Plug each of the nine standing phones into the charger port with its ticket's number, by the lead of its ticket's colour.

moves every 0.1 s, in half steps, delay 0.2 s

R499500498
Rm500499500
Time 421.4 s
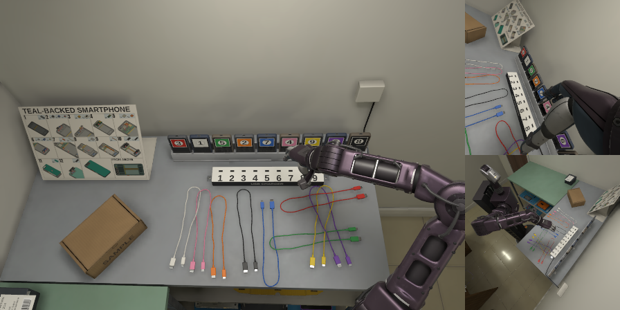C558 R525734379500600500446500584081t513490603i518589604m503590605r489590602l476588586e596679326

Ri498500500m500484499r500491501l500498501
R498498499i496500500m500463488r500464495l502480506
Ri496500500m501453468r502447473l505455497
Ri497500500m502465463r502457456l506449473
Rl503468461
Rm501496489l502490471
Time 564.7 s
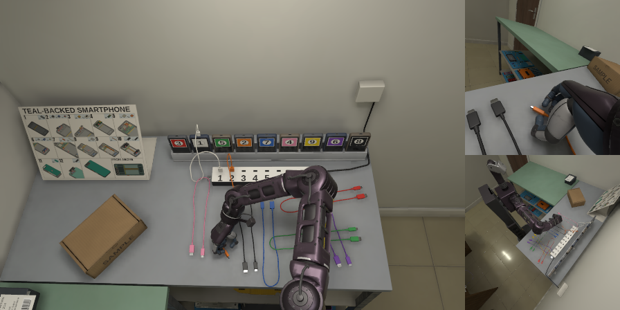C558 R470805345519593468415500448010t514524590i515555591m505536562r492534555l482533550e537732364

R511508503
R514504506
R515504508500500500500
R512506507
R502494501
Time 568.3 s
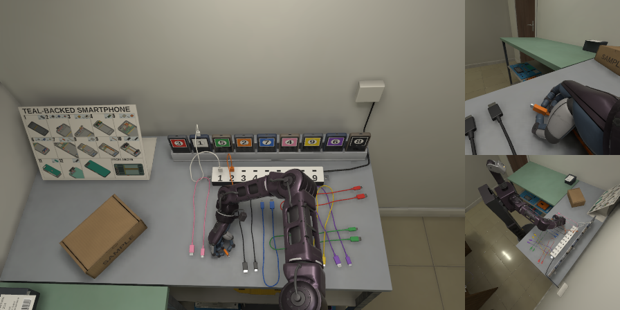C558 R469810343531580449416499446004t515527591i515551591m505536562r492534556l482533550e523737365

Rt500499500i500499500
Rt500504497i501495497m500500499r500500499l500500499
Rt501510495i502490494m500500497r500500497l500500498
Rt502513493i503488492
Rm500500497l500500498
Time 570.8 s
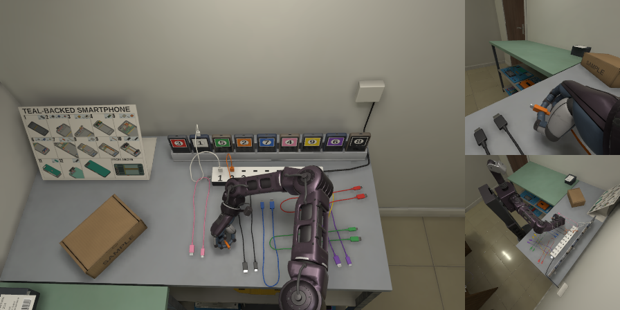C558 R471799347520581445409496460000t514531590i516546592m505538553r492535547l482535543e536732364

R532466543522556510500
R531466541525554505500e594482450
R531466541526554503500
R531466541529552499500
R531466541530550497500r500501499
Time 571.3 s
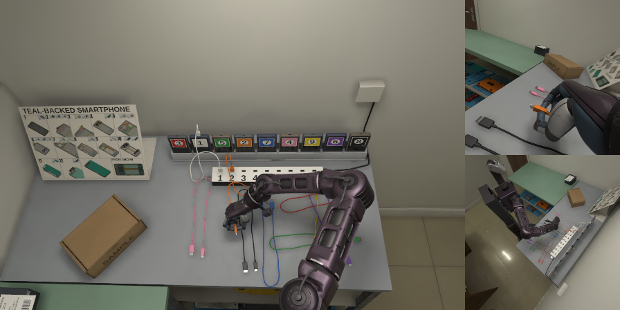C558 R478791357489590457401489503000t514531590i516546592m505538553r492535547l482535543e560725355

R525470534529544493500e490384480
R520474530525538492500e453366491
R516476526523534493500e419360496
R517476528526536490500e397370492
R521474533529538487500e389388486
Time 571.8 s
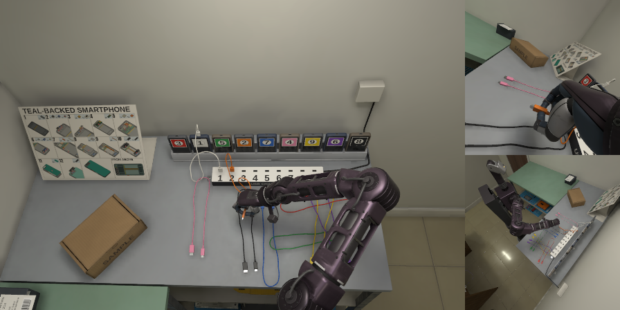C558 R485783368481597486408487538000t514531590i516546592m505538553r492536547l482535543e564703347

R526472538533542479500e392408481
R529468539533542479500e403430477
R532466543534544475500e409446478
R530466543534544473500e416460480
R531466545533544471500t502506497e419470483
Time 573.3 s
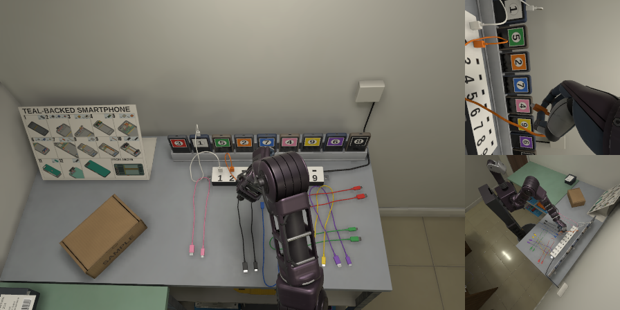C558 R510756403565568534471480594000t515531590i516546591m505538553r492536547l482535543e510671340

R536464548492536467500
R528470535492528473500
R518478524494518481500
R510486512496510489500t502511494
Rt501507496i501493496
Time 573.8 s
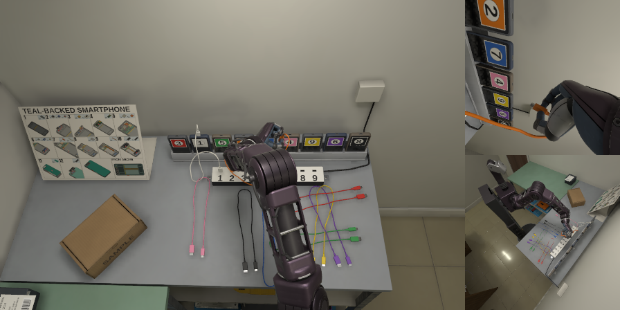C558 R520747415589546507499488599000t515532590i516546591m505538553r492536547l482535543e505679347

Rt501505498i501495498
hold
hold
Ri500494496
hold
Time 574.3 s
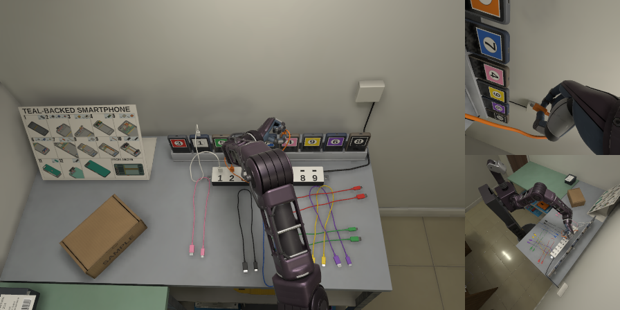C558 R521745416591542502503490599000t516531590i517546592m505538553r492536547l482535543e504681348

B502501500
B512503500
B528507500
R489500499500500500500 B543511500
B551514500
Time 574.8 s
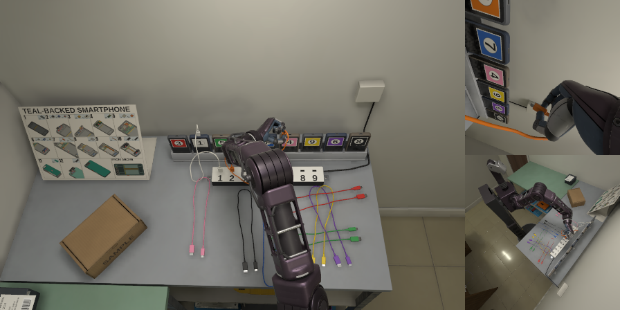C558 R521745416591542502503490599000t516531590i516546592m505538553r492536547l482535543e502681348

B553514500
R503498497 B549513500
B537510500
B522506500
hold
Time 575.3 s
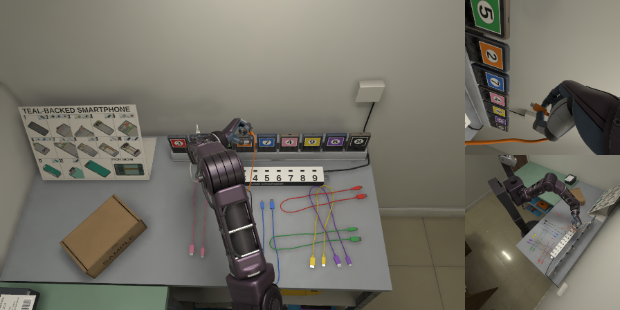C558 R493745417591542502502490599000t516531590i516546592m505538553r492536547l482535543e477681349

hold
hold
hold
hold
hold
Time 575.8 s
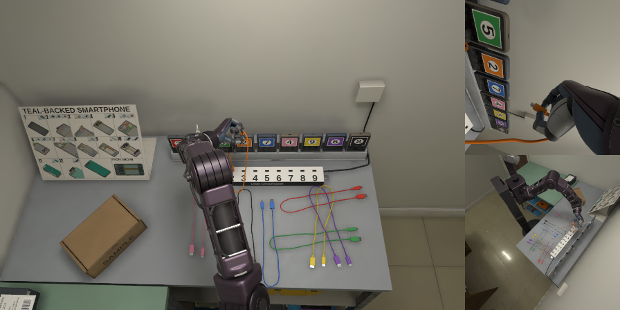C558 R489745418591542502503490599000t516531590i516546592m505538553r492536547l482535543e472681349

hold
hold
hold
hold
hold
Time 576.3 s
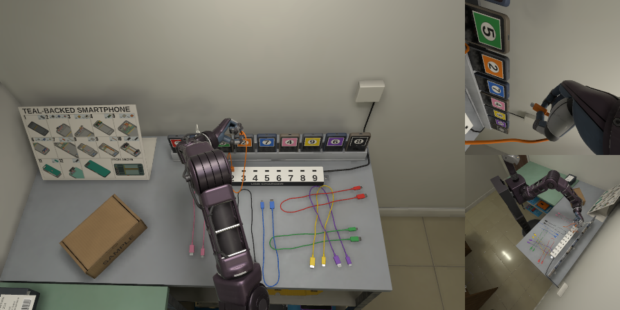C558 R488745418591542502503490599000t516531590i516546592m505538553r492536547l482535543e471681349

R500502513
R501506531
R504520555
R505534572t500506497i501495497
R503558566i501494497
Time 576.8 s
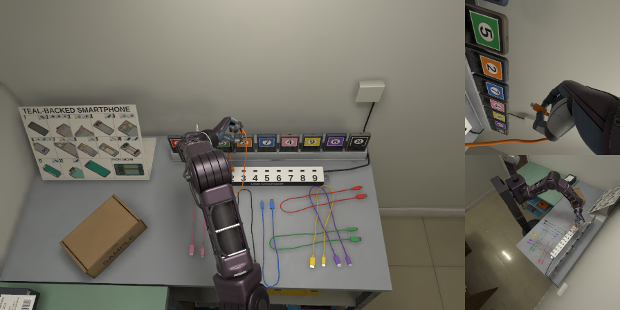C558 R488745420591542502503490599000t516531590i516546592m505538553r492536547l482535543e471683351

R503574549t500508496i502493496
R502568529t500509495i502492495
R502550514t501510494i502490494e488548516
R501526504t501508495i500491495
R500508500t501505497i500494497
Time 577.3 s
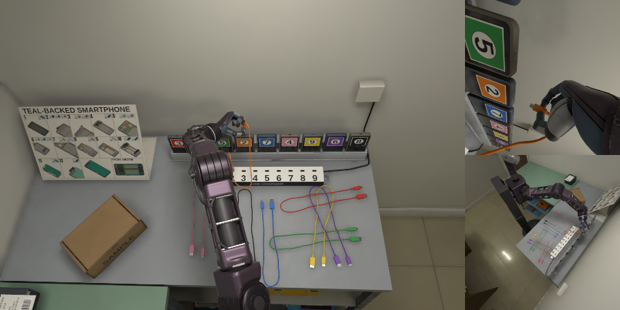C558 R489759434591542501503490599000t515531590i518546592m505538553r492536547l482535543e470700360

Ri501495497
hold
hold
hold
hold
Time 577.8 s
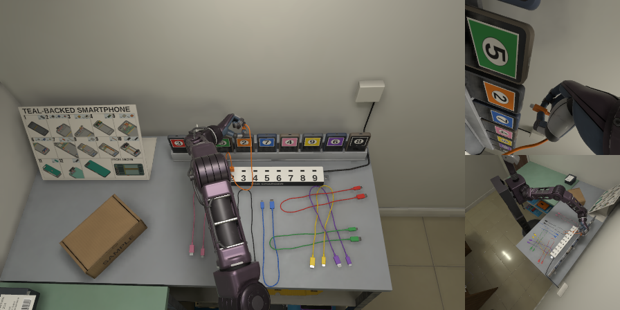C558 R489762435591542502503490599000t515531590i516546592m505538553r492536547l482535543e469703361

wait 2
R501498498496498501500
R501502498492498500500
R501510498490500501500
R501518498494500500500
R501514498
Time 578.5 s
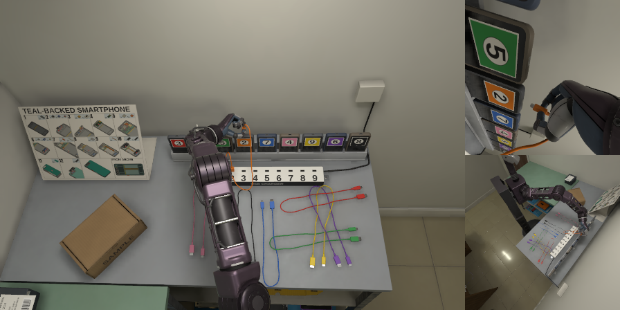C558 R489763435591542502502492600000t515531590i516546592m505538553r492536547l482535543e470703361

hold
hold
hold
R499502498
R499506498
R499508498
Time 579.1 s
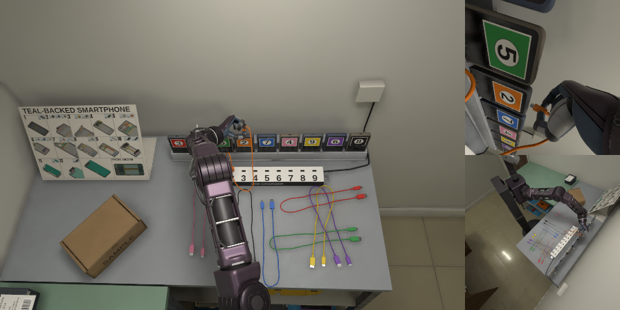C558 R489765435591542501502495600000t515531590i516546592m505538553r492536547l482535543e470705361

R501506498
Rt501506497i501494497
Rt501507497i501493496
Rt502509496i502492495
Rt502510495i502491494
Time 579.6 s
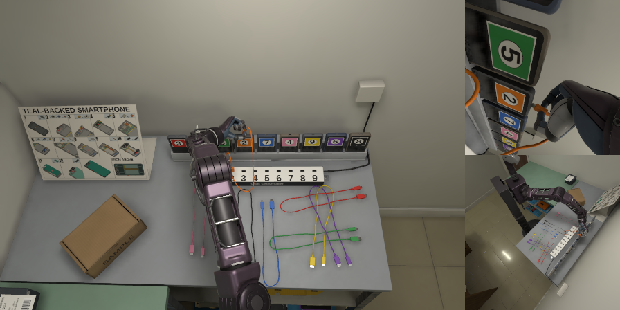C558 R489766435591542501502495600000t515531590i516546592m505538553r492536547l482535543e470706362

Rt503511495i502489494
Rt503512494i500488492
hold
Ri502489493
Rt503511494i502489494
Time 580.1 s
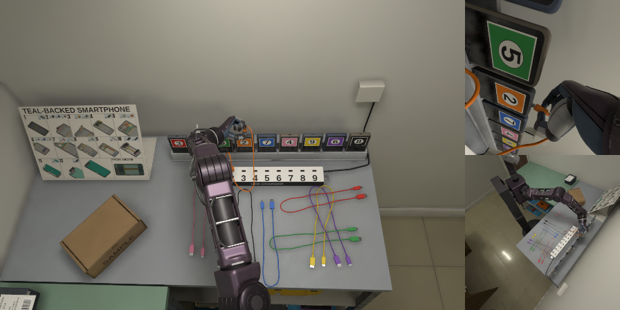C558 R490767435591542501502495600000t514532590i516546591m505538553r492536547l482535543e470706362

R501496498
R501492498t503509495i501491495
R501492498
Rt502506497i501494497
Rt501503498i500497498
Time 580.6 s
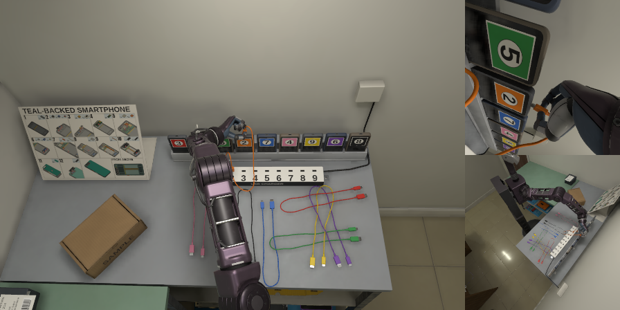C558 R490766435591542501502495600000t515531590i516546592m505538553r492536547l482535543e470705362

Rr500500501
Rm500500501
Rl500500501
hold
R499498498492496500500t501505498i501495498
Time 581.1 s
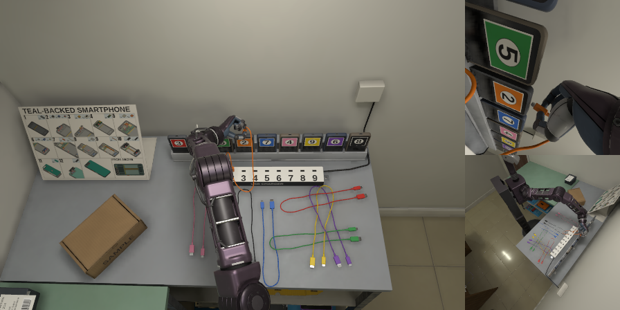C558 R490766435591542501502495600000t516531590i516546592m505538553r492536547l482535543e470705362

R499498498481490500500
R499498498481488500500i501495497m500500499r500500499l500500499
hold
hold
R499498496500500500500
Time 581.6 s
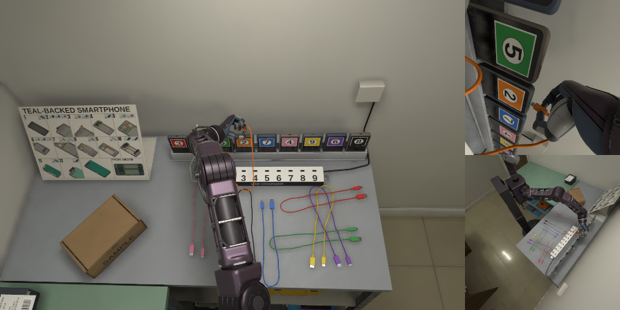C558 R490766435591542502496505600000t516531590i516546592m505538553r492536547l482535543e472704362

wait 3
R501500498
hold
R501502498
R501502498
R499502496
R497502497
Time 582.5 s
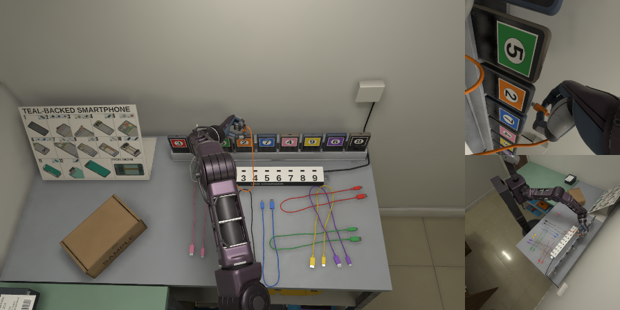C558 R490766435591542502496505600000t516531590i516546591m505538553r492536547l482535543e472703362

R495502497
R495502497t500507497i501494497
Rt501508497i502492496
R497502497t502509496i502491495
Rt502510495i501490494
